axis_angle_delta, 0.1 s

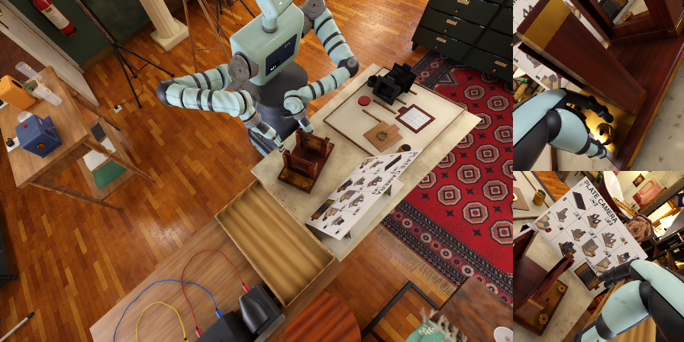R 459 -342 291, 0 0 -100, 98 17 0, 81, tips 13 -10 103, 18 89 104, 3 90 105. L 423 -125 40, 0 1 -100, -100 2 0, 5, tips -2 -28 105, 27 -54 105, 6 -37 59. Base. Camera 867 -563 1037, -43 12 -89, 63 75 -20

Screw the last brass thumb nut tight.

right position: 0.0 0.0 0.0; thumb: 0.0 0.0 0.0
left position: 0.0 0.0 0.0; rotation: -0.22 -0.80 -0.55 0.1; gripper: 1.4; thumb: 0.9 0.7 0.0; index: -0.9 -0.7 0.0; middle: 0.0 0.0 0.0
base: 0.0 0.0 0.0
